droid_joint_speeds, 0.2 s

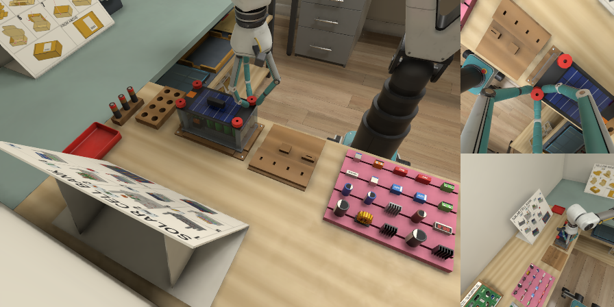R joints 67 86 -48 140 99 -100 137, 390 -366 931, 0 0 -100, 12 -99 0, 19, tips 0 -16 199, 14 8 199, -13 9 199. Torso joints 277. Base. Camera 872 -144 1409, -52 -32 -79, -45 89 -7

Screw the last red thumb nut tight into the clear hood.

[-0.03, 0.00, 0.04, -0.02, 0.02, 0.01, 1.11, 0.98, 0.000, 0.000, 0.000, 0.000, 0.000, 0.000, 0.000, 0.000, 0.000, 0.000, 0.000, 0.000, 0.00]
